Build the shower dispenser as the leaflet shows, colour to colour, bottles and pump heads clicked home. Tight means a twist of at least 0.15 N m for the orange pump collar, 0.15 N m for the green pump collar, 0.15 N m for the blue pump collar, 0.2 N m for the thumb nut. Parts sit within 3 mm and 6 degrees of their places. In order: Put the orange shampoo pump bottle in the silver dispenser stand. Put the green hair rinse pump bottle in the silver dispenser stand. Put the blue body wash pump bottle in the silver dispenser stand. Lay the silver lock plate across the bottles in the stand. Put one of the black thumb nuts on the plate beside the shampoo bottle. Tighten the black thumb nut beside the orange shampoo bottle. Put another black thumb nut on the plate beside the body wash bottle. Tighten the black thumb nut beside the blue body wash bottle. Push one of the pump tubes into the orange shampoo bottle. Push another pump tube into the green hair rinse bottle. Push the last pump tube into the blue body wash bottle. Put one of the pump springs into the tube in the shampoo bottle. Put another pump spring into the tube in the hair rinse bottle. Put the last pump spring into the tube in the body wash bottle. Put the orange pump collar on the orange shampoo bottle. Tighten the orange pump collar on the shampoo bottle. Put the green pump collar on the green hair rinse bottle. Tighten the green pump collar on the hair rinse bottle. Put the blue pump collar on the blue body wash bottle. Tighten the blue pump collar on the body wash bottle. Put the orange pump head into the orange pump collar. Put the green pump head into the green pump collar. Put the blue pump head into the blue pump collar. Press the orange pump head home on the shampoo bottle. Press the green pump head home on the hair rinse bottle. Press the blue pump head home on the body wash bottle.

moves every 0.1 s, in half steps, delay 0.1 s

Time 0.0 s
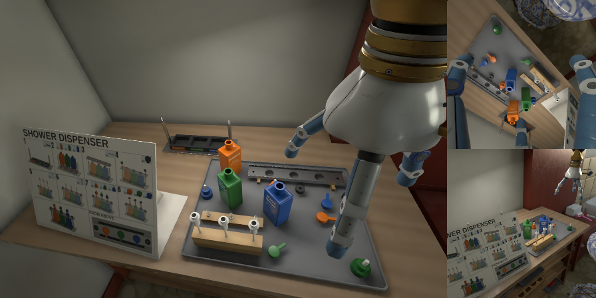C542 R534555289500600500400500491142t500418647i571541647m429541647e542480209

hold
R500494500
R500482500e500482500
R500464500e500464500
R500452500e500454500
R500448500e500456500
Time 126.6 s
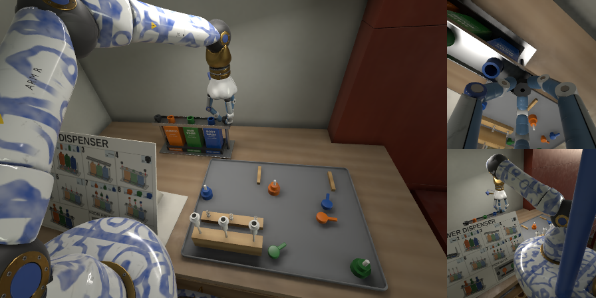C542 R493598394499600502597501478020t500483646i516508646m485511646e438513337

R500500500500622500500
R501500502500622500500
R500500500500624500500
R500500500500624500500e488524507
R500500500500620500500
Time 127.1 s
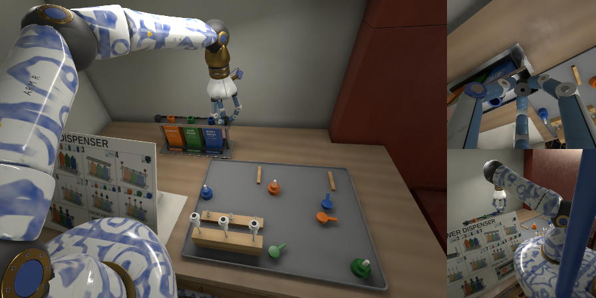C542 R493598394501600501523501403020t500483646i517509646m485510646e434518339

R498500501500608500500i482492490
R498500501500588500500e495518504
R498500501500552500500i482493491
R498500501500520500500
hold
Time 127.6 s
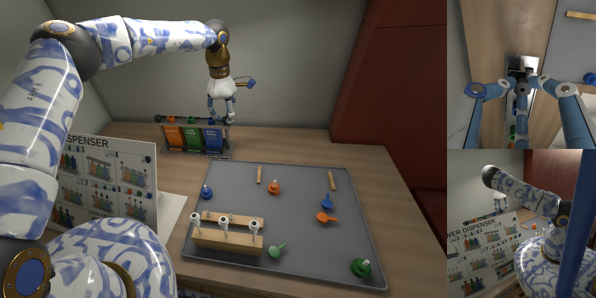C542 R493598394501600500442500418020t500483646i517509646m485510646e432523340

hold
Rt500509496i486495494m510493495
R498498501t500503498i495498498m504498498
R498494501t500499500i501500500m499500500
R497494499501494502500t500499500i501501500m499501500
R499492498501466502500t500499500i501501500m498501500
R501494497501434502500t500498500i500501499m498501500
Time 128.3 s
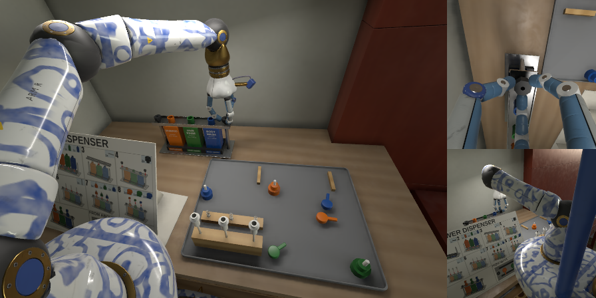C542 R493597394501600500442500419024t500481647i519510647m484510646e432523340

R501496497501408502500t500494500i504503499m495503500e508484497
R499498498500392500500t500493500m494503500
R499500498500384500500
R500500500500382500500e511484496
R503498501500384500500
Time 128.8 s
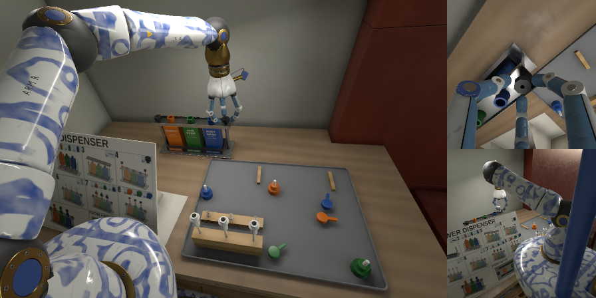C542 R493596393500600501520501402036t500474647i523513646m478513646e434518339

R502500499499384498500
R502498499500384500500
R500500500500384500500e512484493
R500500500500384500500
R500500500500384500500
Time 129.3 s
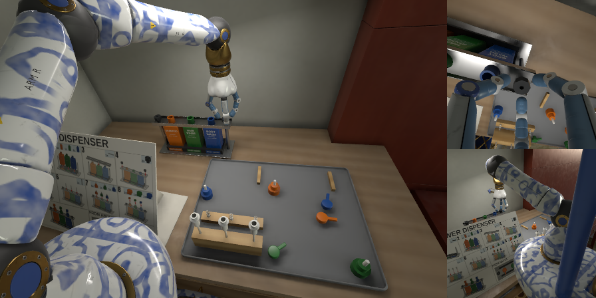C542 R493596394500600501591501459038t500473647i523513646m477514646e438513337

R500498500500382500500
R500500500500384500500e515486494
R500500500499384498500
R500500500499384498500
R502498499500384500500
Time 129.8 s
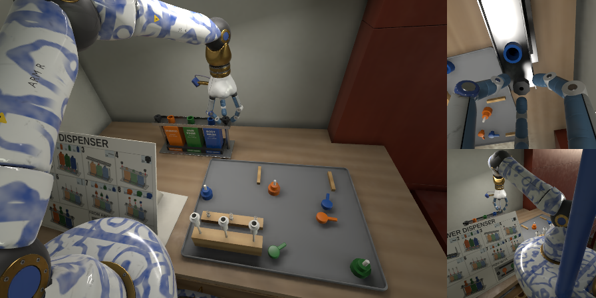C542 R493597394500600501574500568038t500473647i523513646m477514646e442509335

R500498500498384501500
R500498500498384501500e519490493
R500500500500384500500
R500500500500384500500
R502500499500384500500
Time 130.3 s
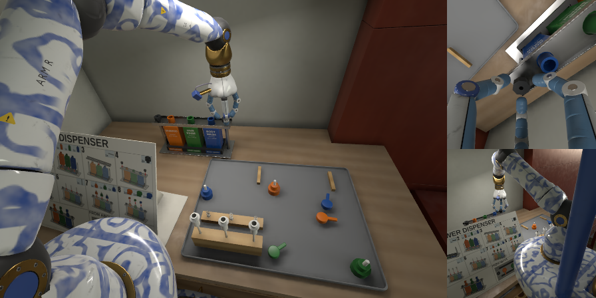C542 R493596394499600501477499597038t500473647i523513646m477514646e447505333

R500500500500382500500
R498500501500382500500e518490491
R499500498499384498500
R499500498500384500500
R500498500500384500500
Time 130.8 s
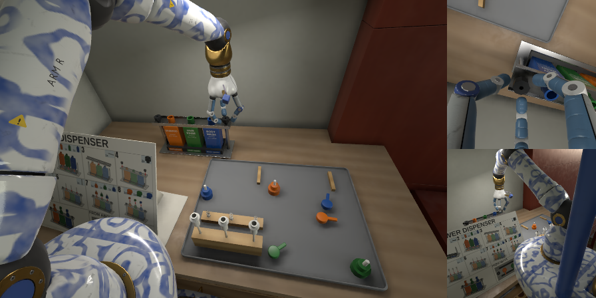C542 R493597394500600500404500528038t500473647i523513646m477514646e454501330

R500498500500386500500
R500500500500398500500
R499500498500416500500e512496493
R500500500500450500500
R498500501
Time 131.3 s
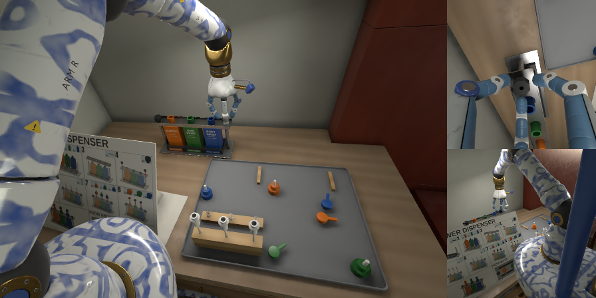C542 R493596394500600500418500443038t500473647i523513646m477514646e460500328

hold
hold
R499502498t500505500i497498500m503498500
R500504500
R500504500t500505500i497498500m503498500
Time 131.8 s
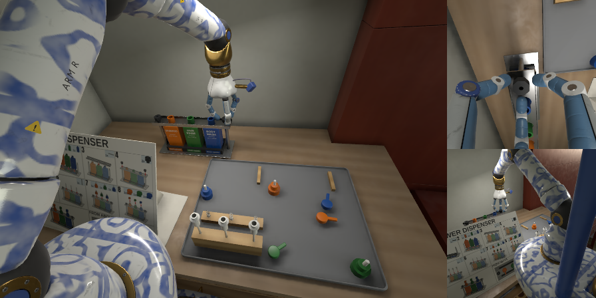C542 R493597394500600500427500432035t500476647i522513646m478513646e460500328

R500504500t500505500i496498500m503498500
R500504500t500505500m503498500
R500502500500506500500t500501500i496498501m503498501
R500502500500532500500i496498500m503498500
R499500498500564500500i498499500m504498500
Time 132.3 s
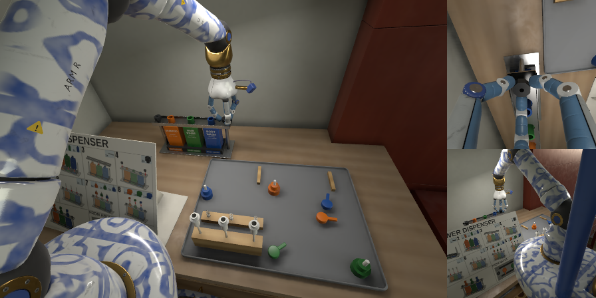C542 R493598394500600500424500435025t500480647i518510647m482510647e460500328

R500500500500592500500t500499500i500501500m505497500
R500500500500608500500t500505498i494497497m505497497
R500500500500616500500t500513494i485491492m513490492e470508511
R502500499500618500500t500520490i477487486m520485486
R502498499500616500500t500521489i476486485m522483484
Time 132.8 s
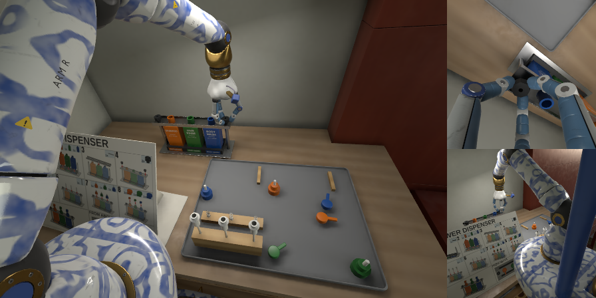C542 R493598394499600500402499519020t500481646i515509646m486510646e455501330

R502498499500616500500i478486485
R502498499500616500500e472514510
R502498499500616500500
R502498499500616500500m521483484
R501498497500618500500
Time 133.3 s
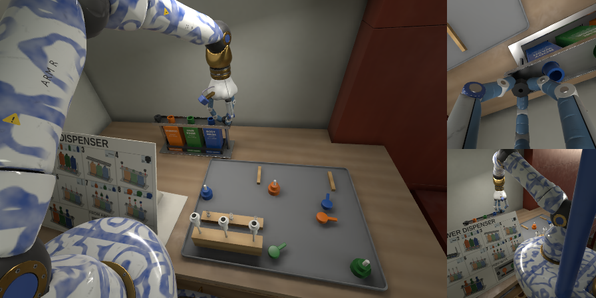C542 R493598394499600500468499595019t500481646i514509646m486510646e449505333

R499498498500618500500
R499498498500616500500e474518510
R499498498500616500500i479485486m521482484
R499498498500616500500
R499498498500616500500
